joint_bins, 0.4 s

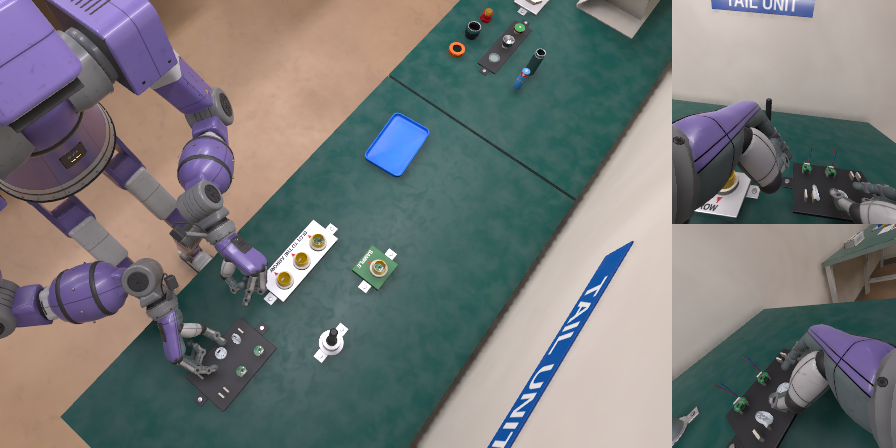R joints 30 27 -50 114 -37 -76 146, 486 -107 40, 75 37 -55, 41 -91 -4, 23, tips 15 20 124, 15 74 125, 6 43 74, -10 40 66. L joints 28 22 -39 125 -16 -58 84, 474 11 110, 44 -56 -71, -89 -37 -26, 0, tips 21 -44 81, 17 -48 124, 6 -43 75, -10 -40 66. Torso joints 453. Base. Camera 730 -87 1128, -20 32 -93, 78 62 5

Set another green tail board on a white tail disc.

161 195 114 132 215 220 76 62 128 128 128 128 128 128 128 128 128 128 128 128 128 128 128 128 128 128 128 0 128 128 128 128 128 128 128 128 128 128 128 128 128 128 128 128
